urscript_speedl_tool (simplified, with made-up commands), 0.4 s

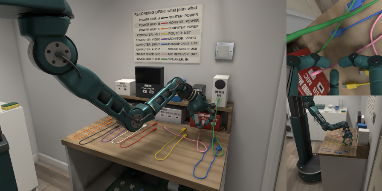R 277 376 819, 30 95 3, -95 30 1, 19, tips 0 -18 136, 16 9 137, -16 9 137. Base. Camera 430, -1 26 97, 100 2 0

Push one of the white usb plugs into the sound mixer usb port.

speedl(in_tool([0.016, 0.003, -0.002, 0.00, 0.00, 0.00]), a=5)
rq_move(222)
set_thumb([0.000, 0.000, 0.000])
set_index([0.000, 0.000, 0.000])
set_middle([0.000, 0.000, 0.000])
set_base([0.000, 0.000, 0.000])
